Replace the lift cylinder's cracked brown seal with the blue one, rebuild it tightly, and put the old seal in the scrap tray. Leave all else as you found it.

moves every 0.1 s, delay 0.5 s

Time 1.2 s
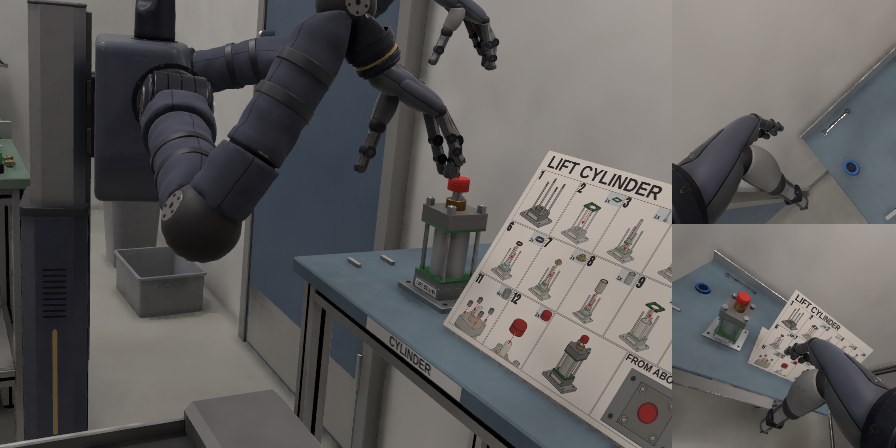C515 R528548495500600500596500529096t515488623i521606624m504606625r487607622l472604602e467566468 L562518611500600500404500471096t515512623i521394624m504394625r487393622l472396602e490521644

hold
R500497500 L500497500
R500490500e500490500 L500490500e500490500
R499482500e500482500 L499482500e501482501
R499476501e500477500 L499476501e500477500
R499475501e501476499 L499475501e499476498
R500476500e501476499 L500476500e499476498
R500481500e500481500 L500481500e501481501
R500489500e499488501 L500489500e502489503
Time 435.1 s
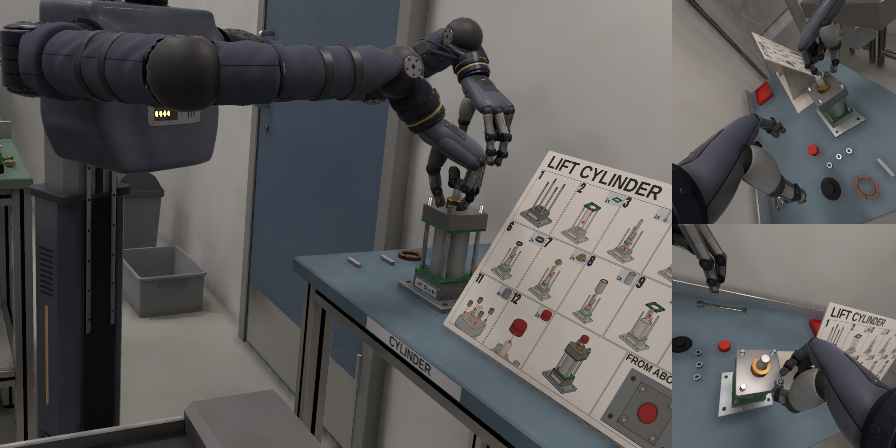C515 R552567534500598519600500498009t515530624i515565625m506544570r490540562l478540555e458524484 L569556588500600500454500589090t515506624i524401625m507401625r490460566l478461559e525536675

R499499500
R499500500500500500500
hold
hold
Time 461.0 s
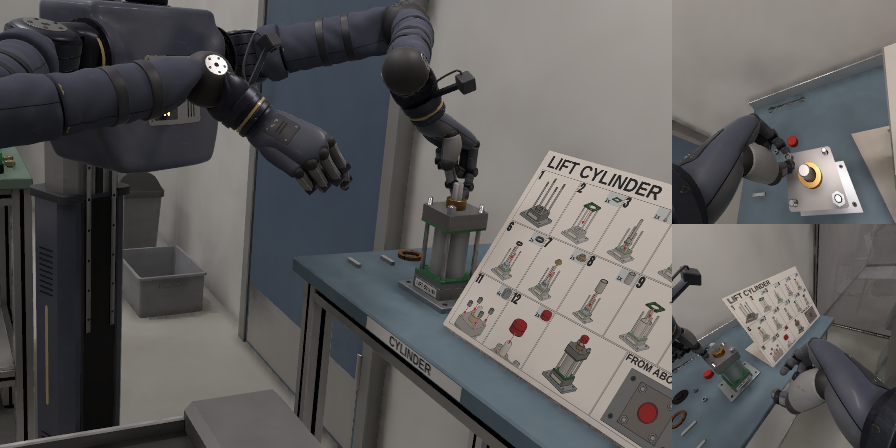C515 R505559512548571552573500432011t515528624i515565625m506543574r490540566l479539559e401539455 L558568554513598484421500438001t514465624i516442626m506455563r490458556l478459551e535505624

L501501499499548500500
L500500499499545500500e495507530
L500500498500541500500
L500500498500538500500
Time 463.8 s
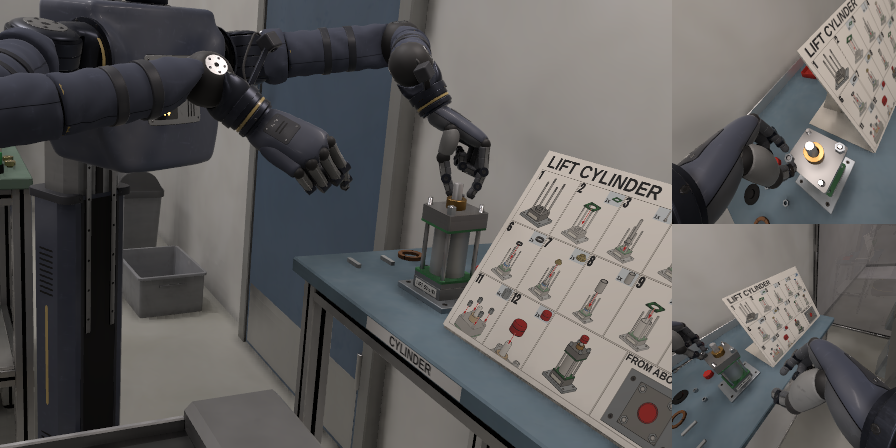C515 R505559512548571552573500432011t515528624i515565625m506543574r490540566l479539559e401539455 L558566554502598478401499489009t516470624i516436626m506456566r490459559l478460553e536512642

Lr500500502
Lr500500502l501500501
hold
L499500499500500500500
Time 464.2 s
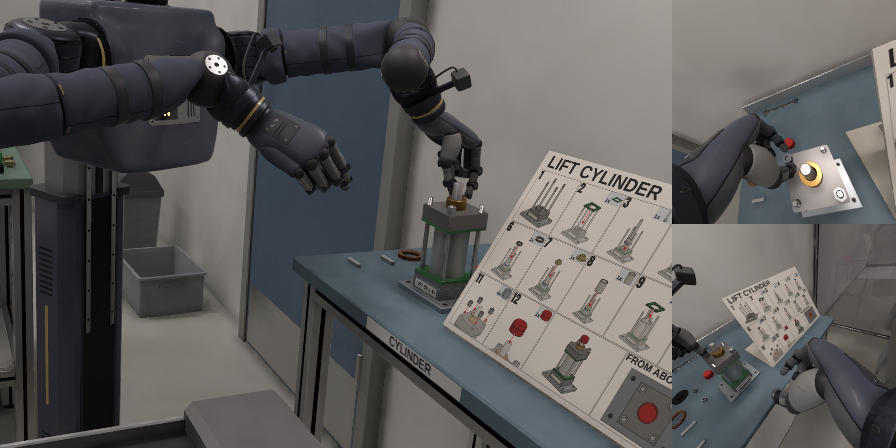C515 R505559512548571552573500432011t515528624i515565625m506543574r490540566l479539559e401539455 L558567553514598484425500434009t515470624i515436625m506457573r490459563l478460558e537512624

L499501499l500501501
hold
L500500500
hold
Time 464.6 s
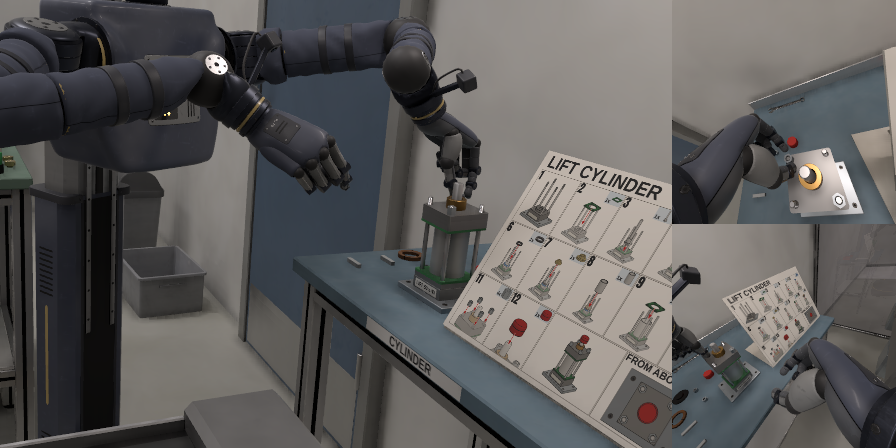C515 R505559512548571552573500432011t515528624i515565625m506543574r490540566l479539559e401539455 L558567554514598485426500433009t515470624i515436625m506457574r490459565l479460559e536512623

hold
Lt500495500i501504500
hold
Lt500495500
Lt500496500i500504500
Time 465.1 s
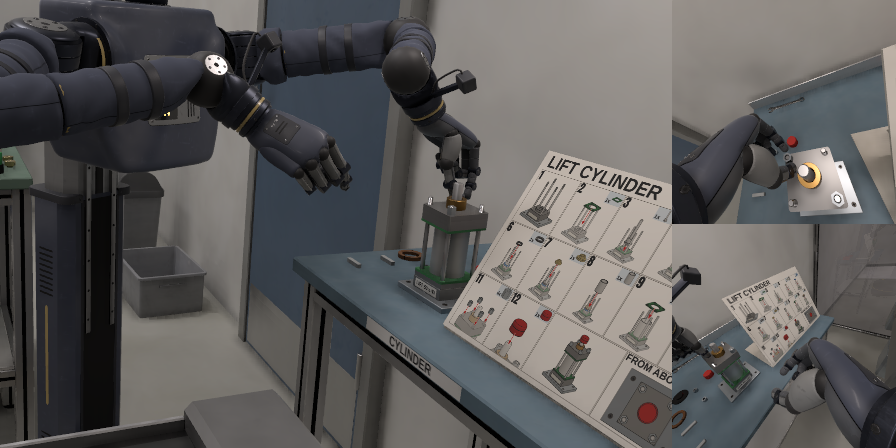C515 R505559512548571552573500432011t515528624i515565625m506543574r490540566l479539559e401539455 L558567554514598484426500433009t515470624i515436625m506457574r490459566l479461560e536512623

Lt500501500
Lt500498499i499500500
Lt501492498i501506498m500500499r500500499l500499499
Lt501485495i502512495m500500497r500500497l501500497
L500500500500504500500t502482494i503515494
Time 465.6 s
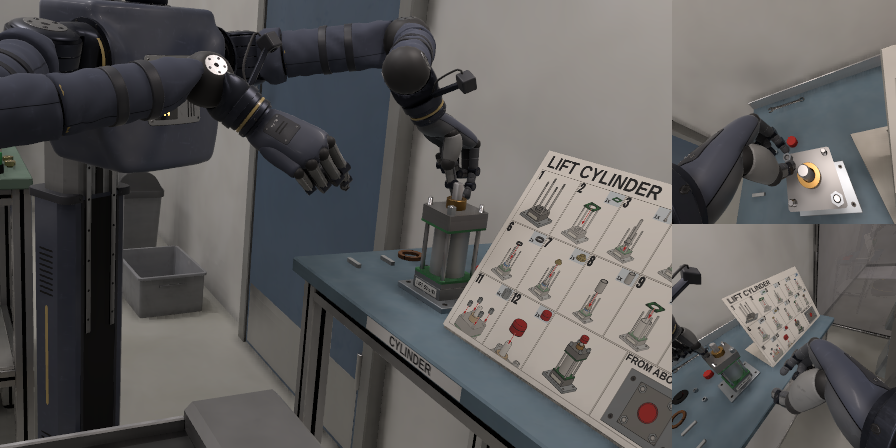C515 R505559512548571552573500432011t515528624i515565625m506543574r490540566l479539559e401539455 L558567553514598484426500433003t515466625i516439625m506457574r490459566l479461560e536512623

L501500501500521500500t501483494m500500497r500500497l501499497
L502500501500539500500i502515494m500500497r500500497l501499497
L502500501499550500500m500500497e500501551
L502500501499555500500m500500497r500500497l500500498
L502500500500555500500
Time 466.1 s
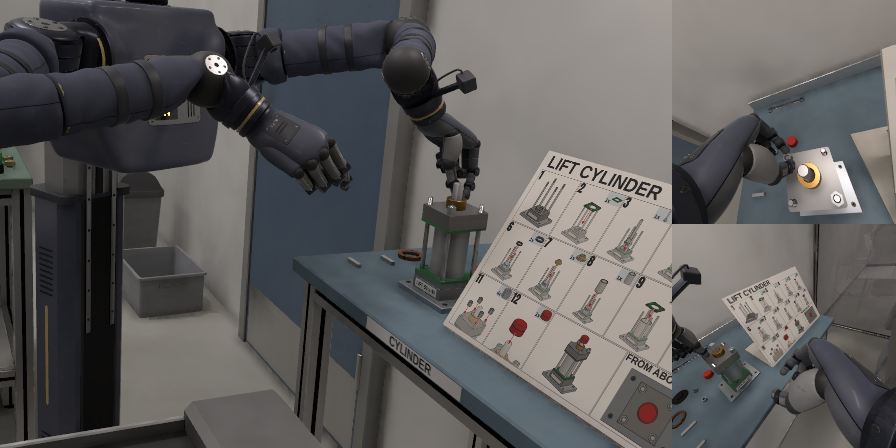C515 R505559512548571552573500432011t515528624i515565625m506543574r490540566l479539559e401539455 L558567553514598484426500433001t515465624i516441625m506456573r490459564l479461559e536512623

L502500500500552500500m500500497r500499497l500500498e493505542
L501500500499546500500
L501500499499540500500
L501500499499538500500m500500497r500499498l500499499
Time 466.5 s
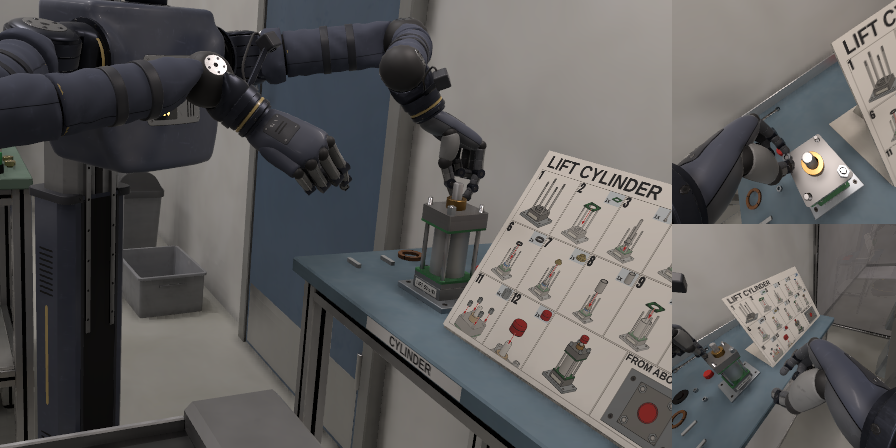C515 R505559512548571552574500432011t515528624i515565625m506543574r490540566l479539559e401539455 L558568553502598479401500488000t515464624i516442625m506456569r490459560l479460555e536513644

L501500499499538501500
L501500499499537500500
L501500498499537500500m500499499r499499499l500499499e505523489
L500500498499528500500e505525488
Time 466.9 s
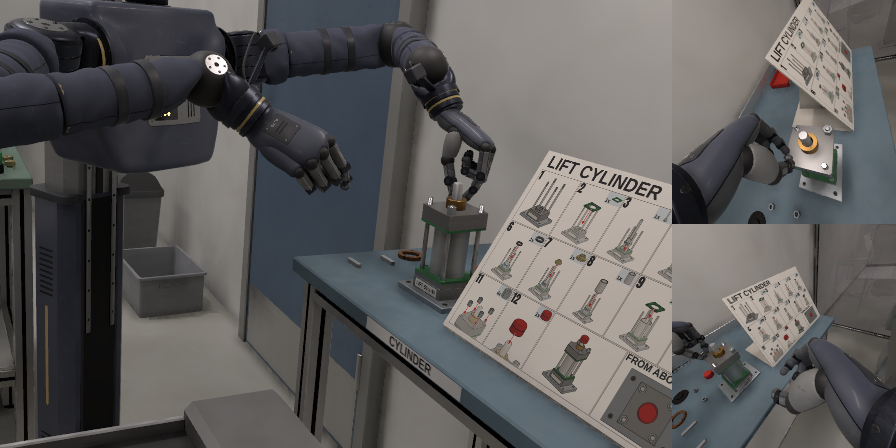C515 R505559512548571552573500432011t515528624i515565625m506543574r490540566l479539559e401539455 L558568553488598484418500558000t515464624i516441625m507456566r490459558l479460553e533516657

L500500499499513500500
hold
hold
hold
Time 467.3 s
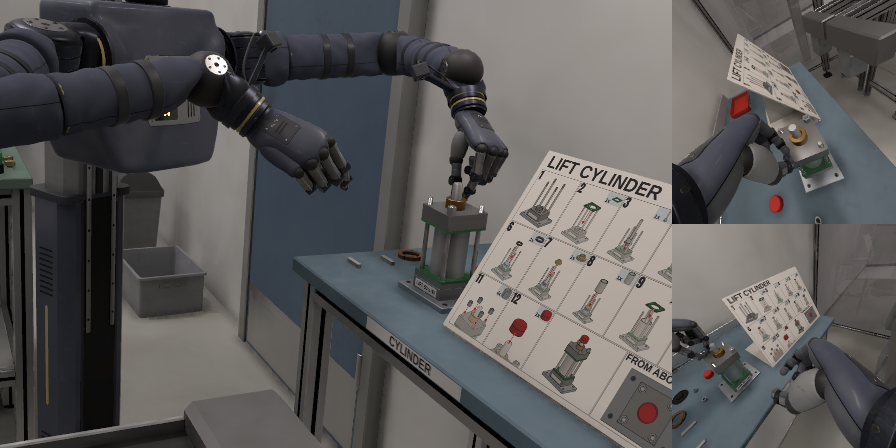C515 R505559512548571552573500432011t515528624i515565625m506543574r490540566l479539559e401539455 L558568554481598491455500589000t515464624i516442625m507456563r490458556l478459552e534520656

hold
hold
hold
L500499500501489500500t501485495i502512496
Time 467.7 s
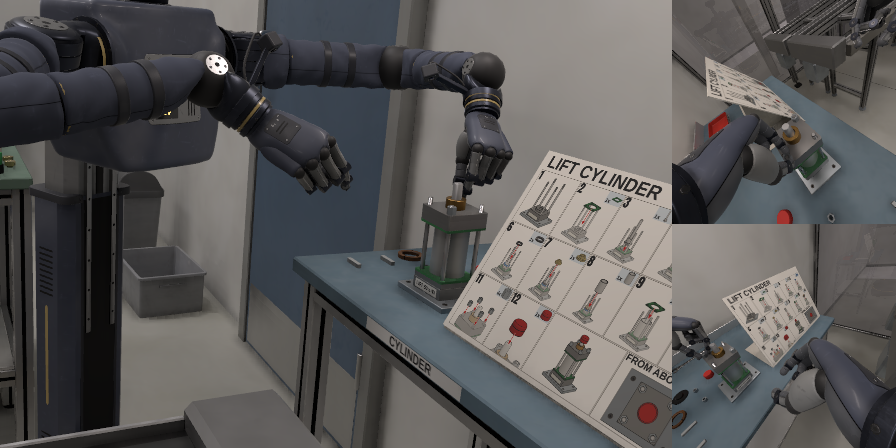C515 R505559512548571552573500432011t515528624i515565625m506543574r490540566l479539559e401539455 L558568553479598495479501598001t515464624i516442625m507455563r490457556l478458551e535526653

L500498500501476500500t501494498i501505498
L499497501500467500500t500501500i500499500
L499496501500462500500t501502500i500498500
L499496501500460500500t501503500i500497500
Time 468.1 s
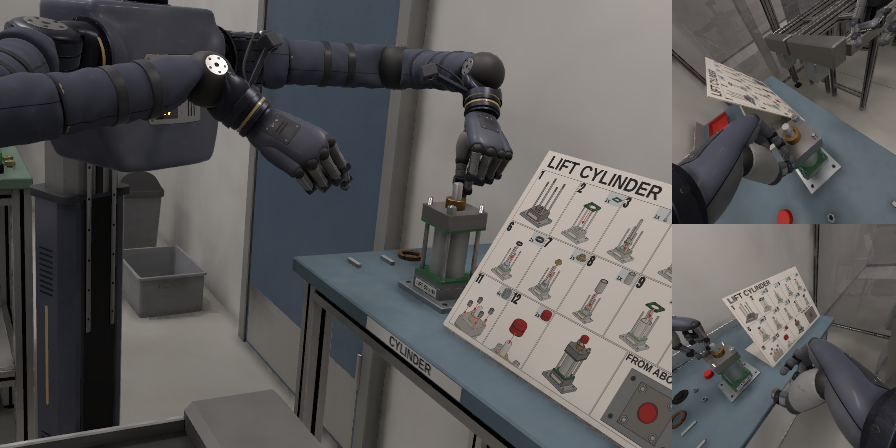C515 R505559512548571552573500432011t515528624i515565625m506543574r490540566l479539559e401539455 L558568553479598495479501598001t515464624i516442625m507455563r490457556l478458551e535526653

L499498501500458500500
L499500500500456500500t500503500m500500502r500501502l500501501
L499500500500453500500i499499500m500503504r500502506l501503503
L499501500501450500500m500500505r500501504l500501504
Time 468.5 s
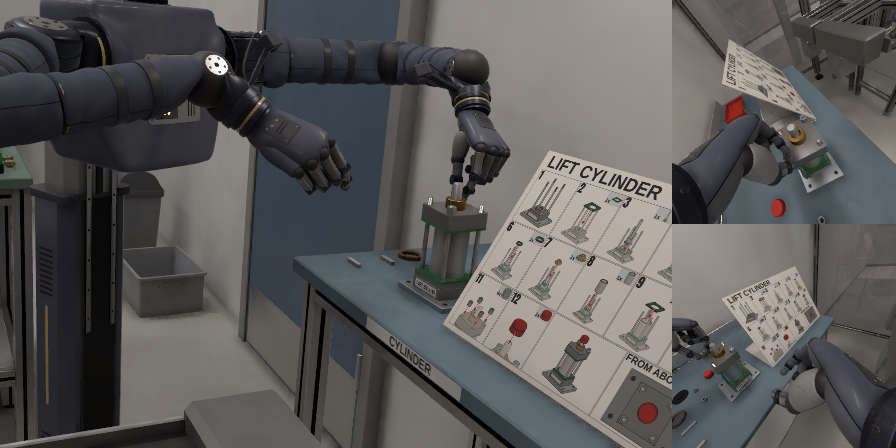C515 R505559512548571552573500432011t515528624i515565625m506543574r490540566l479539559e401539455 L558567553481598490451499587003t515465624i516441625m507455563r490457556l478458551e534523657

L499502500501449500500t500501500i500499501m500502506r500501503l501501503e506492453
L498503499501450500500i500499501m499500507r500501505l500499504
L498503499502450501500e499490445
L498504500502456501500m500499504r500500504e495483451
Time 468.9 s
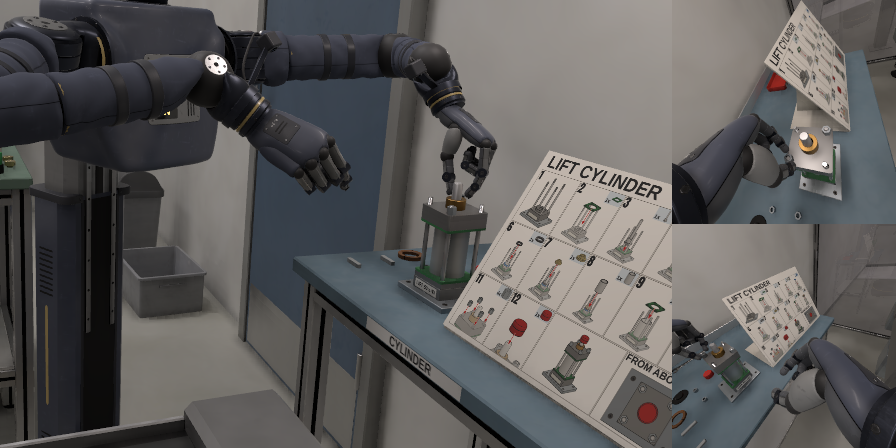C515 R505559512548571552573500432011t515528624i515565625m506543574r490540566l479539559e401539455 L558566554491598481409500542007t515468624i516438625m507455563r490458556l478459551e535520654

L498502500501474500500l500500501e495486471
L499500501
Lr500500501
Ll501500501
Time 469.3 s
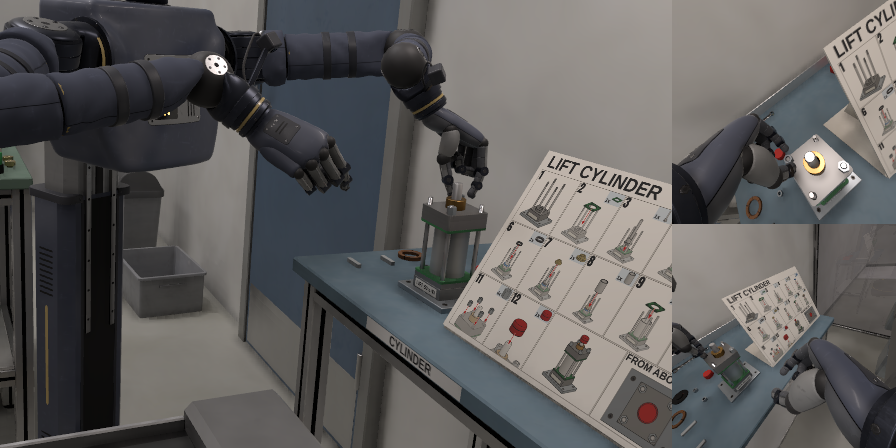C515 R505559512548571552573500432011t515528624i515565625m506543574r490540566l479539559e401539455 L558567553508598480408499460008t515470624i515436626m506458572r490460563l478460556e538516630

hold
L499501499501500500500t500499500i500503500l501501501
Lt500495500i501506500
Li501506500
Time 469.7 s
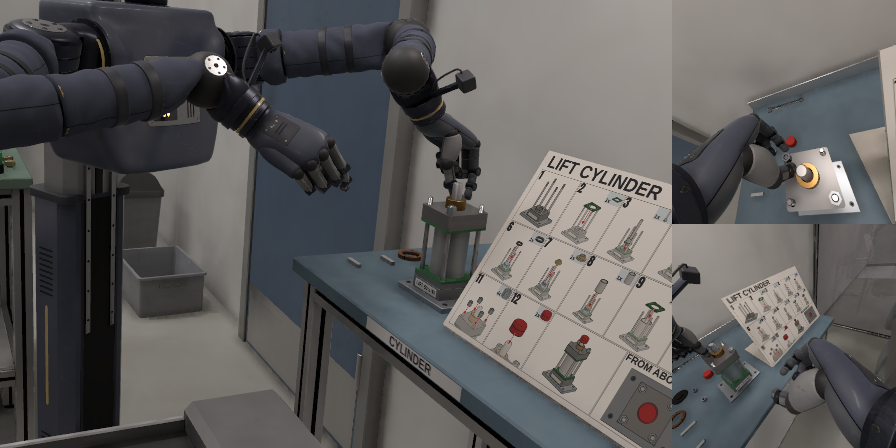C515 R505559512548571552573500432011t515528624i515565625m506543574r490540566l479539559e401539455 L558567553514598484426500433009t515470624i515436626m507457574r490460565l478460558e537513624

Lt500496500i501507500
Li500501499
Lt500495498i501507497m500500499r500500499
Lt501488496i502513495m500500497r500500497l500500498
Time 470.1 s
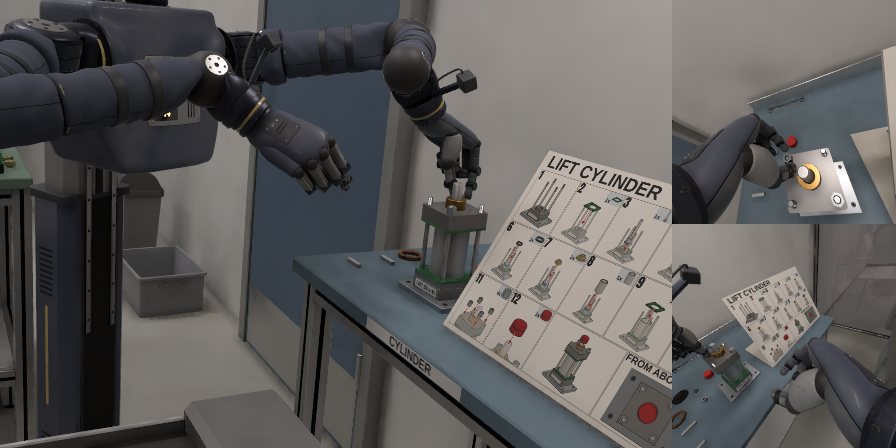C515 R505559512548571552573500432011t515528624i515565625m506543574r490540566l479539559e401539455 L558567553514598484426500433008t515470624i515436626m507457574r490460566l479460559e537513623

Lt501483494i503519493
L500499500m500500497r500500497l501500497
L500499500500514500500m500500497r500500497
L501500500500533500500t502484494m500500497l501499498
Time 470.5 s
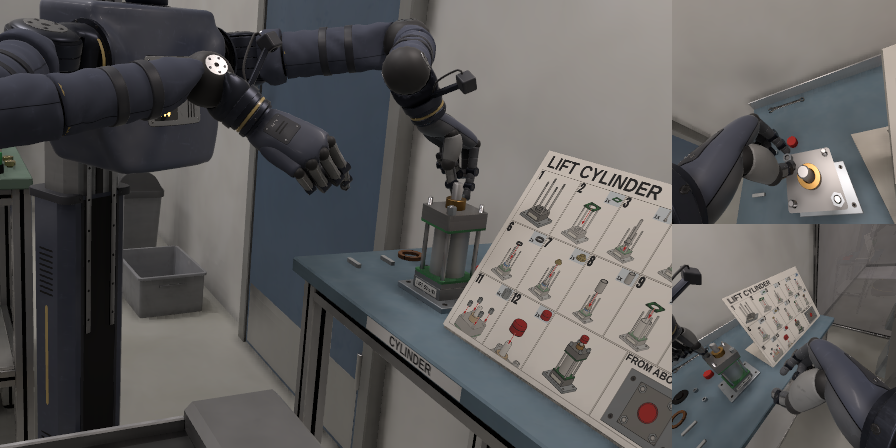C515 R505559512548571552573500432011t515528624i515565625m506543574r490540566l479539559e401539455 L558567554514598485426500433003t515467625i516441627m507457574r490460566l479461559e537513623

L501500501499547500500t504485495m500500497r500500497l500500498e502502550
L501500501499554501500
L501500501500555500500m500500497r500499497l500500498e496508554
L501500500500553500500e493505545
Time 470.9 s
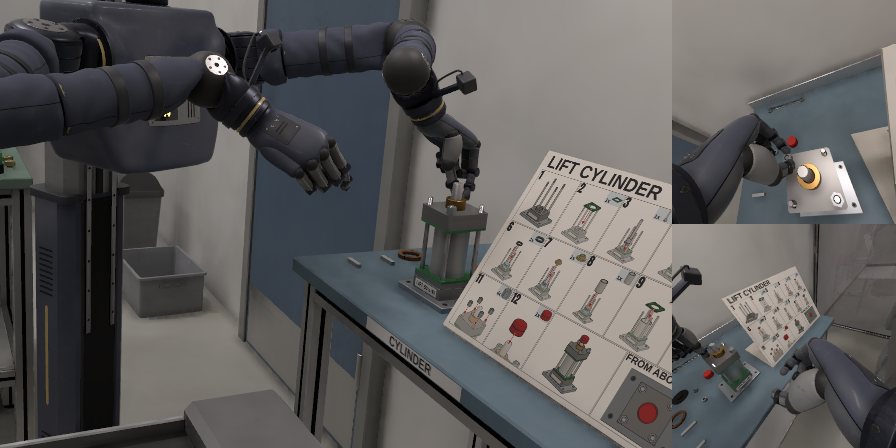C515 R505559512548571552573500432011t515528624i515565625m506543574r490540566l479539559e401539455 L558568554514598485426500433001t515465624i517442625m507456571r490460563l479461557e537513623

L501500499499548500500m500500497r500499497l500499498
L501500499499542500500e495505523
L500501500499539500500
L500501499499538500500m500499498r500499499l500499499
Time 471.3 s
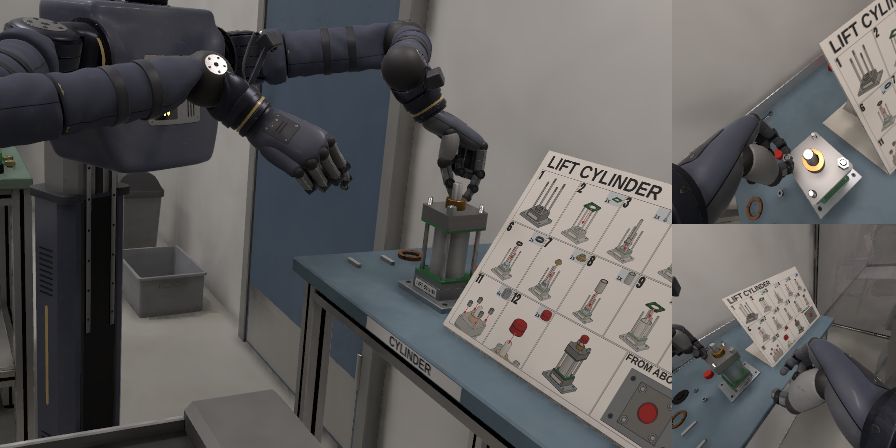C515 R505559512548571552573500432011t515528624i515565625m506543574r490540566l479539559e401539455 L558568553499598480400499501000t515465624i517442625m507456567r490460560l479461554e536515647

L500500499499537500500
L500500499500537500500e505522490
L500501499500533500500t504484495i502516494r500498499e506526485
L500501499499519500500
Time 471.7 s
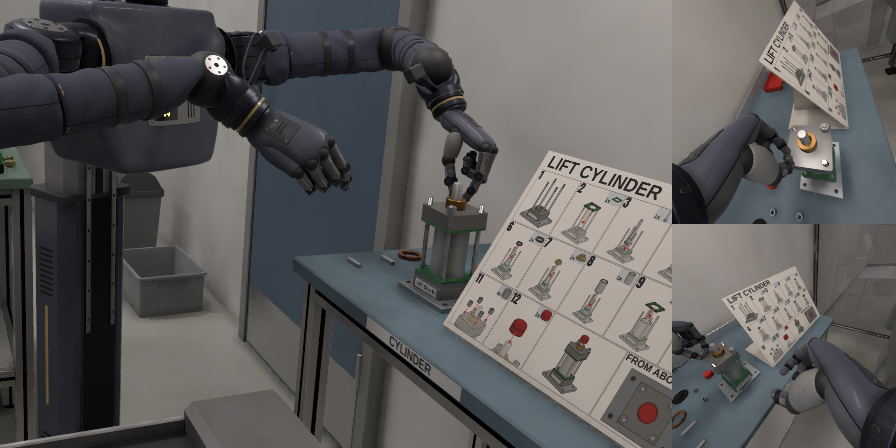C515 R505558512548571552573500432011t515528624i515565625m506543574r490540566l479539559e401539455 L558568553487598485424499565000t515465624i517442626m507456564r490459557l478460552e533517657

hold
L499500500500501500500
hold
hold
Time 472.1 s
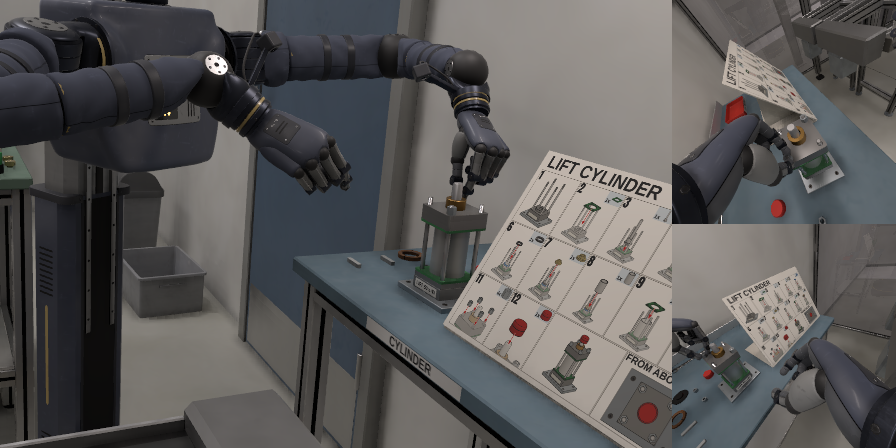C515 R505559512548571552573500432011t515528624i515565625m506543574r490540566l479539559e401539455 L558568553480598494469500595001t515465624i517443625m507455563r490458556l478459551e535525654

hold
L499499501500488500500t502489496i501511496
L499498501501476500500t500497499i500503499
L499497501501468500500t500501500i500499500
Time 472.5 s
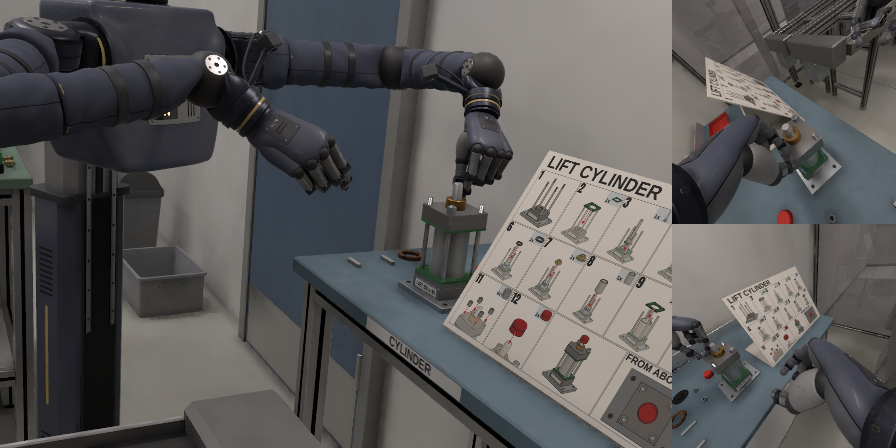C515 R505559512548571552573500432011t515528624i515565625m506543574r490540566l479539559e401539455 L558568553480598495479501598001t515465624i516442626m507455563r490457556l478459551e535526653

L499496501500463500500t501503500i500498500
L499496501500459500500t501504500i500497500
L500498501500457500500t501504500i500497500
L500500500500456500500t500502500i500497500
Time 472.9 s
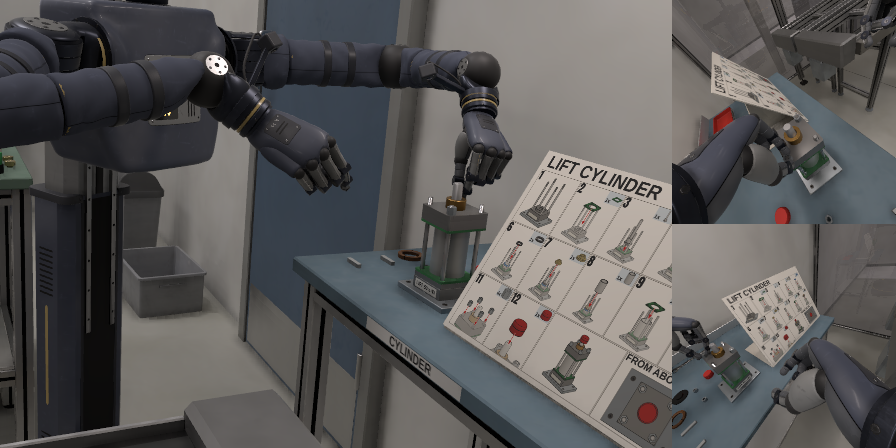C515 R505559512548571552573500432011t515528624i515565625m506543574r490540566l479539559e401539455 L558568553480598492462500593002t514465624i516442626m507455563r490457556l478459551e535525656

L499500500500453500500m500500502r500501501l500501501
L499500500501450500500r500501502l500501504
L498501500501450500500m500501507r500502506l500501503
L498502499501450500500m500501504r500501504l501501506
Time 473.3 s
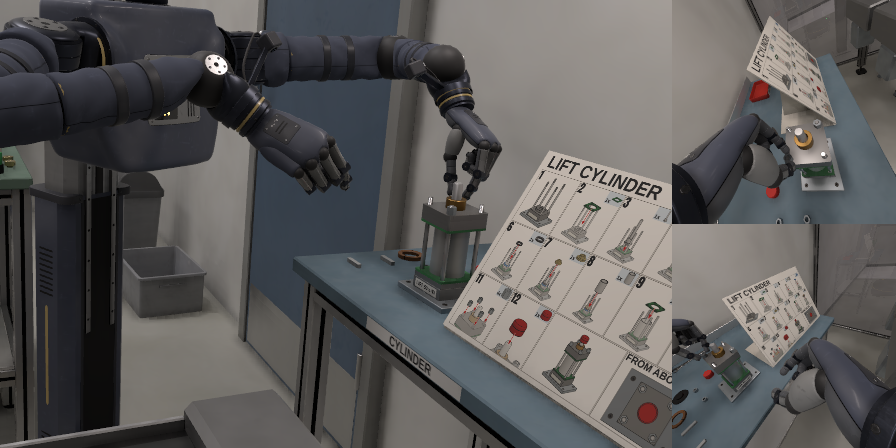C515 R505559512548571552573500432011t515528624i515565625m506543574r490540566l479539559e401539455 L558567554486598484422499562007t515469624i516439626m507455563r490457556l478459551e534521657

L498504499501449500500i499500499m499501507r500501507e500493446
L498504499501455500500m499500505r500501505l501501504e495482451
L499501500501475500500i499500500m500500505r500501503e495484471
L499500500501492501500r500500502
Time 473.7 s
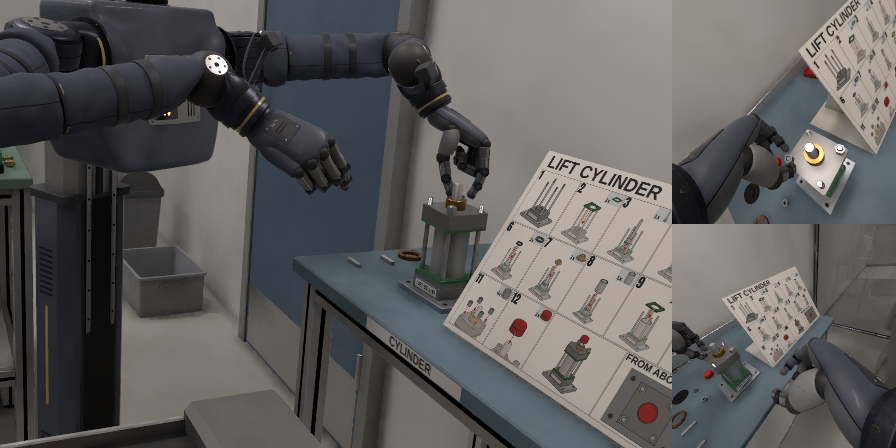C515 R505559512548571552573500432011t515528624i515565625m506543574r490540566l479539559e401539455 L558566554502598478401500487009t515470624i516436626m507456565r490458558l478460554e537518642

L500500502
hold
L500500500
Lt500499500i500502500
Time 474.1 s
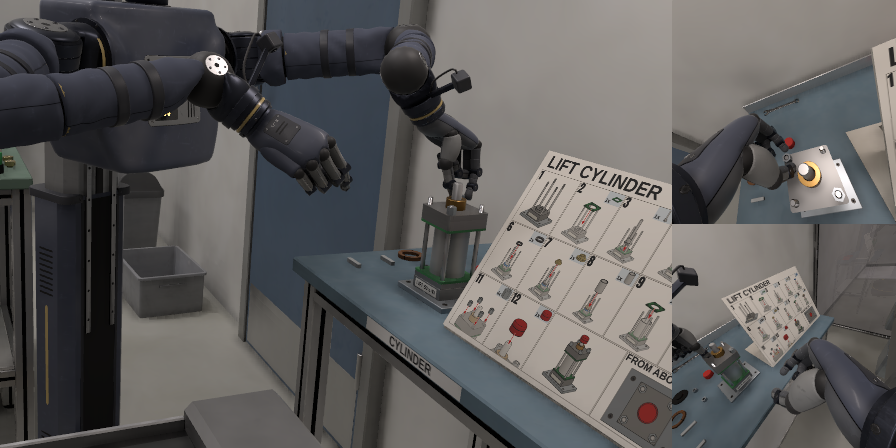C515 R505559512548571552573500432011t515528624i515565625m506543574r490540566l479539559e401539455 L558568553514598484425500434009t515470624i515436625m506457573r491460565l479461559e537514624

Lt500496500i501506500
hold
Lt500496500i501506500
Lt500496500i500501499
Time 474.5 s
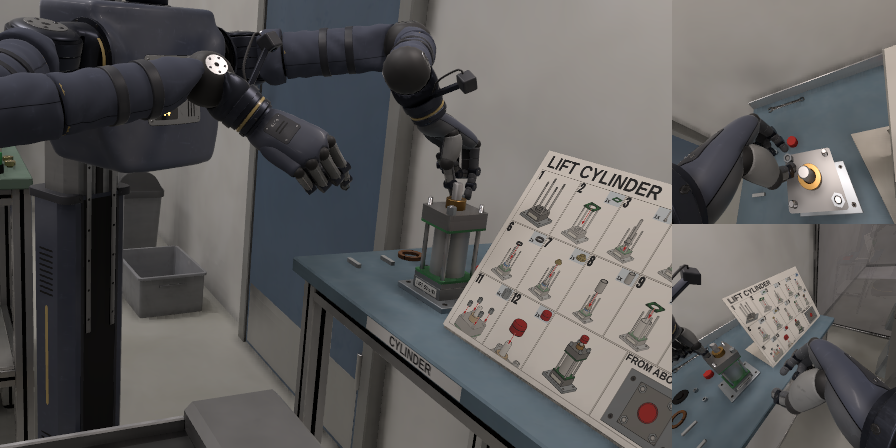C515 R505559512548571552573500432011t515528624i515565625m506543574r490540566l479539559e401539455 L558568554514598484426500433009t515470624i515436626m507457574r491459566l479461559e537514624

Lt500499500i500504499
Lt500493497i501510496m500500499r500500498l500500499
Lt501487495i503517494m500500497r500500497l500500497
Lt501485495i503519493l501500497
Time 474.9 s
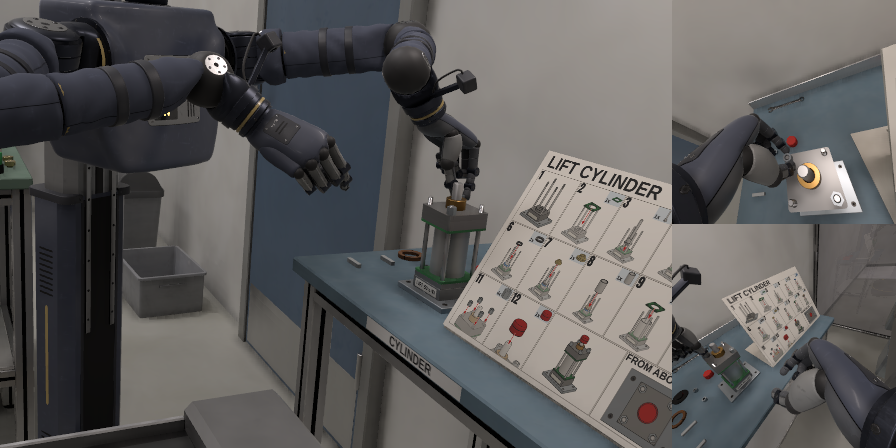C515 R505559512548571552573500432011t515528624i515565625m506543574r490540566l479539559e401539455 L558568554514598484426500433004t515467624i516440626m507457574r491459566l479461559e537514623

L500500500500514500500m500500497r499500497
L501500500500533500500t502485495m500500497r499500497l501499498
L501500501500547500500m500500497l500500498
L501500501499554500500m500500497r500500497l500500498e498503554
L501500500499555500500m500500497l500500498
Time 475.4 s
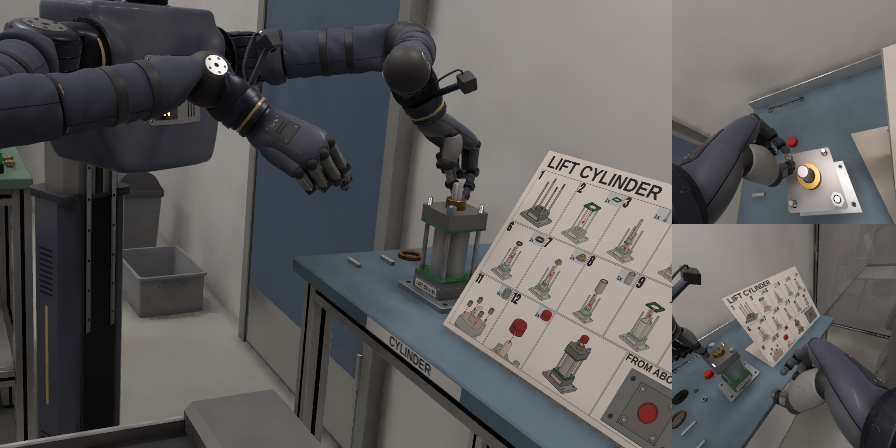C515 R505559512548571552573500432011t515528624i515565625m506543574r490540566l479539559e401539455 L558568554513598484426500433001t515465624i516442625m507456572r491459564l479461557e537514623

L500500500500552500500e494508545
L500500500500548500500i503516494m500500497r500499497l500499498e493503534
L500501499499544500500
L500500499499540500500
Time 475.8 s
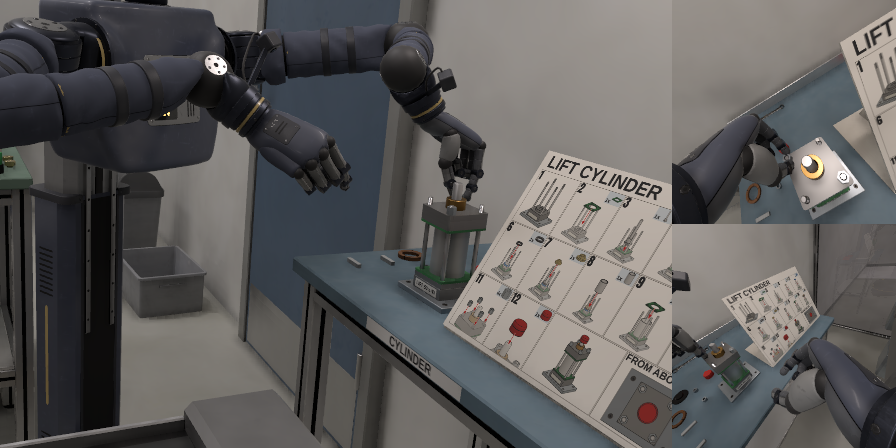C515 R505559512548571552573500432011t515528624i515565625m506543574r490540566l479539559e401539455 L558568553506598481405500470001t514465624i516443625m507456569r490460561l479460555e537514636

L501500499499538501500m500499498r500499499l500499499
L501501499499538501500
L500500499499537500500
L500500499500532500500t503485495r500499499l500499500e505522487
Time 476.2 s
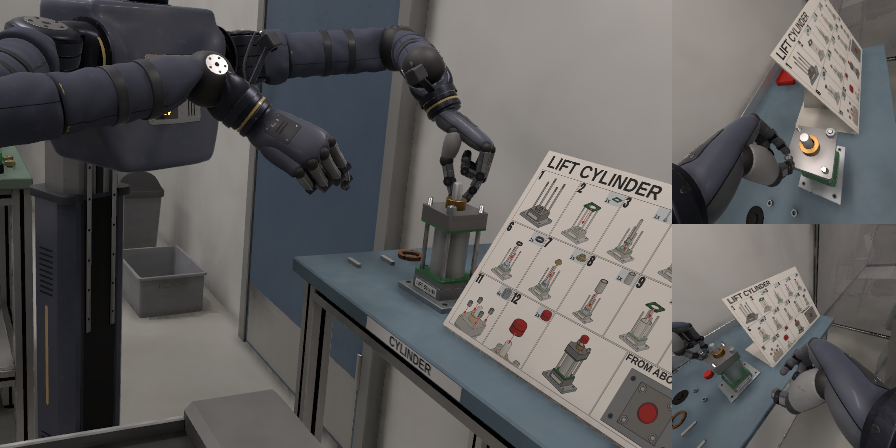C515 R505559512548571552573500432011t515528624i515565625m506543574r490540566l479539559e401539455 L558568553489598483415500553001t515465624i516442626m507456565r490459558l478460552e534517656

L499500499500518500500
hold
L499500500
hold
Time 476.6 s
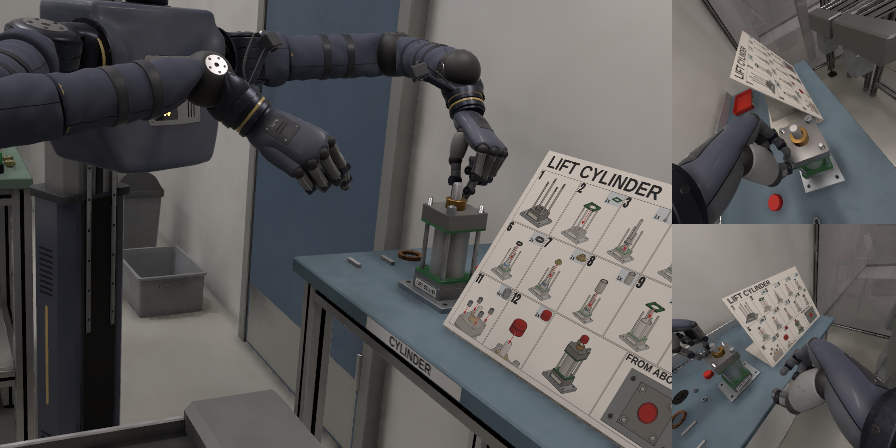C515 R505559512548571552573500432011t515528624i515565625m506543574r490540566l479539559e401539455 L558568553481598490452500588001t514465624i516442626m507455563r490458557l478459551e534520657

hold
hold
hold
Lt504485495
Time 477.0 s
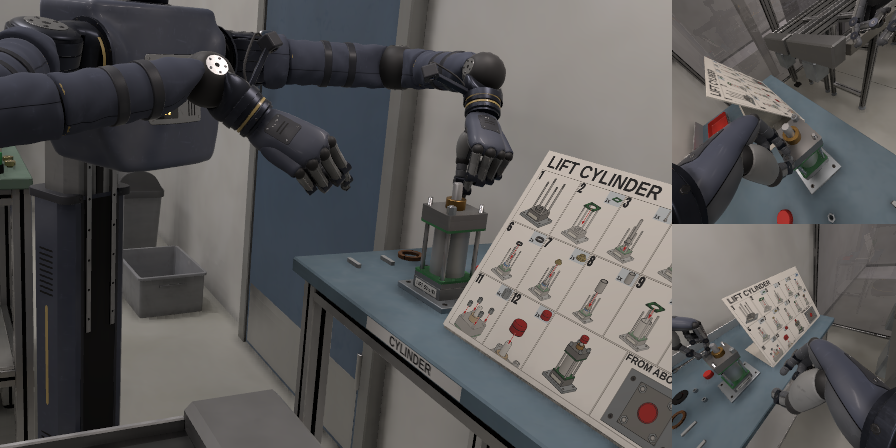C515 R505559512548571552573500432011t515528624i515565625m506543574r490540566l479539559e401539455 L558568553479598496479500598001t515465624i516443626m507455563r490457556l478458551e535526653

L499500500500495500500t502491497i501509497
L500499501500484500500t500499500i500501500
L500498501500473500500t500501500i500499500
L499497501500465500500t501502500i500497500
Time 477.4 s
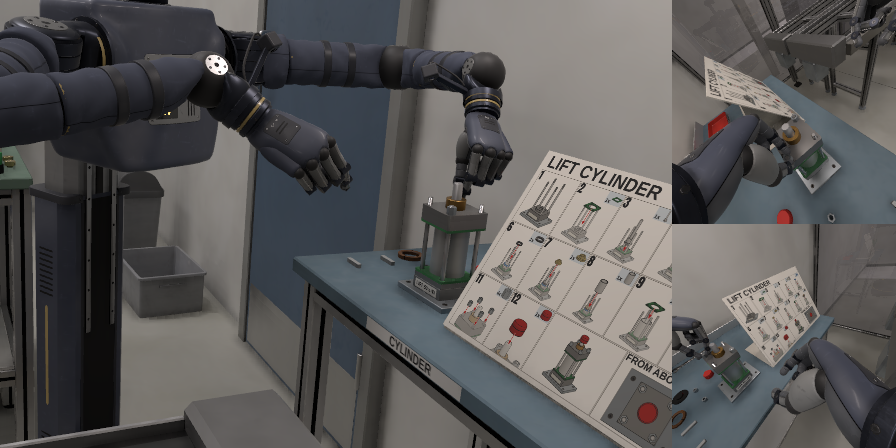C515 R505559512548571552573500432011t515528624i515565625m506543574r490540566l479539559e401539455 L558568553479598496479500598001t515465624i516443626m507455563r490457556l478458551e535526653

L499496501500461500500t501503500i500497500
L499497501500459500500i500497500
L499499501500457500500t500501500
L499500500500455500500t500501500i499498500m500502503r500500503l501502502
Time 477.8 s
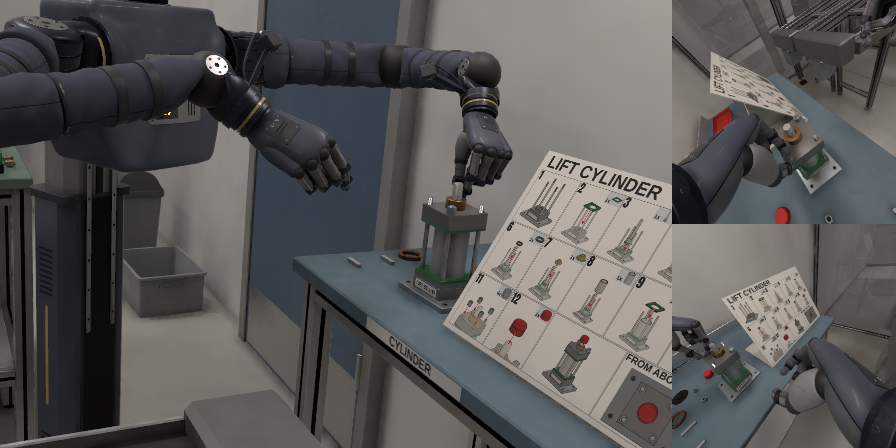C515 R505559512548571552573500432011t515528624i515565625m506543574r490540566l479539559e401539455 L558568553480598493463500593003t514466624i516442626m507455563r490457556l478458551e534524656

L499499500501452500500m500503505r500501504l500501503
L499500499501450500500m499500506r500502507l501502505e507492457
L499501499501449500500m500500504r500501504l500501503
L499503499501449500500r500500504l501502503e502494447
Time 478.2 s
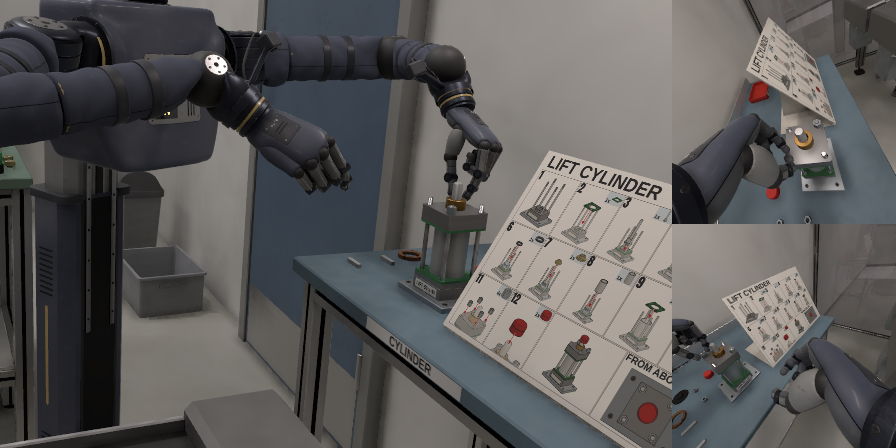C515 R505559512548571552573500432011t515528624i515565625m506543574r490540566l479539559e401539455 L558567554486598484423500564007t515469624i516439626m507455563r490457556l478458551e534521657

L498505499501450501500m500500502r500500502l501501503e497486446
L498503500501463500500m500500502r500500502e495484459
L499500500501483500500r500500502
Lm500500502l500500501
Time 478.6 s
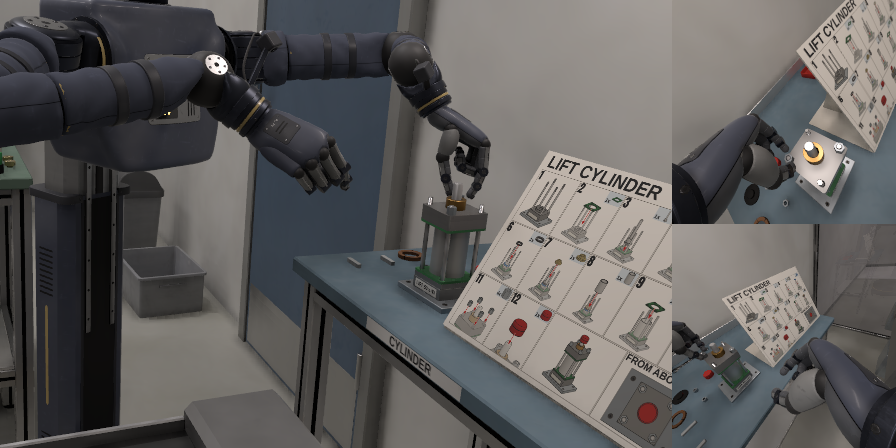C515 R505559512548571552573500432011t515528624i515565625m506543574r490540566l479539559e401539455 L558566554500598478400500499008t515470624i515436626m507457568r490459560l478460554e537518645

Lm500500502r500501501
L500500501501500500500m499500502
Lm499499502
L499500499t500496501i500507500
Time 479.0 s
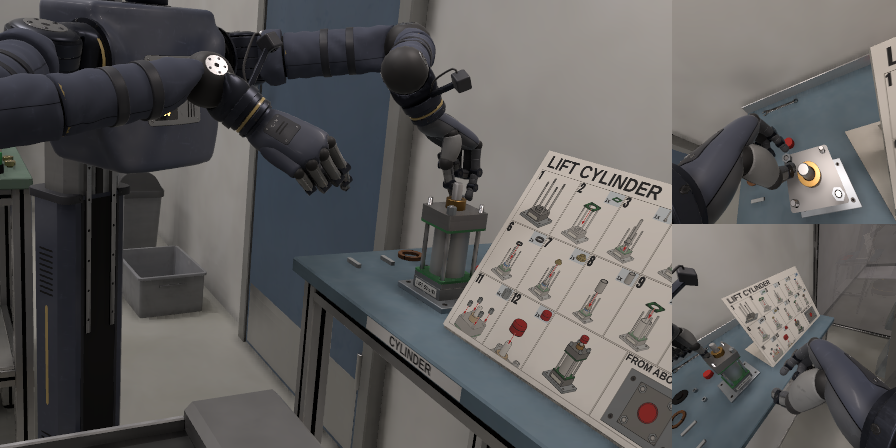C515 R505559512548571552573500432011t515528624i515565625m506543574r490540566l479539559e401539455 L558568553514598484425500434008t515470624i515436626m507457571r490459565l479461558e537513624

hold
Lt501496500i501508499
Lt500494500i500503499
Lt500495498i501507498
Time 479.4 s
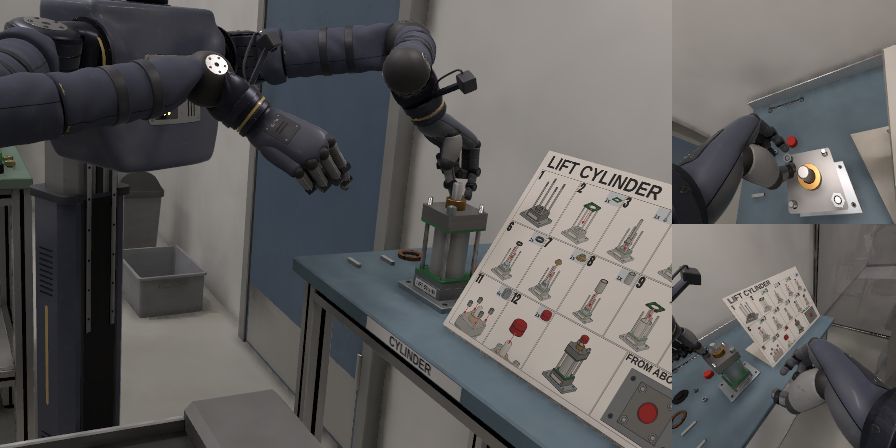C515 R505559512548571552573500432011t515528624i515565625m506543574r490540566l479539559e401539455 L558568554514598485426500433008t515470624i515436626m506457573r490460566l479461559e537513623

Lt501489496i502512496m500500498r500500498l500499499
Lt502483494i504519493m500500497r500500497l501500497
Lt502482494i504521492
L500499500500504500500m501500497r500500497l501500497
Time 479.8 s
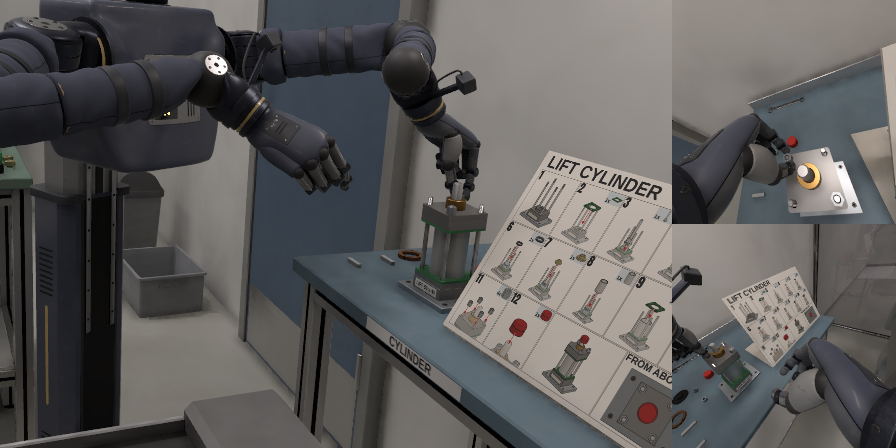C515 R505559512548571552573500432011t515528624i515565625m506543574r490540566l479539559e401539455 L558568554514598485426500433003t515467625i516441626m506456574r490460566l479461559e537513623

L501499500500521500500i500519492m501500497r500500497
L502500500499539500500t505483494m500500497l500500498e502499540
L501500501499550501500t507483494m500500497r500500497l500500498
L501500501500555500500e497504555
